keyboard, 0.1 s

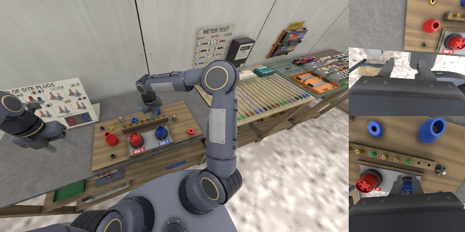R -124 539 426, 0 100 -1, 80 0 61, 24. L -432 429 189, 0 100 0, 94 0 34, 63. Base. Camera 678, 0 78 62, 100 0 0

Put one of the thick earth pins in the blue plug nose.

R> a3 f5 w7 e5
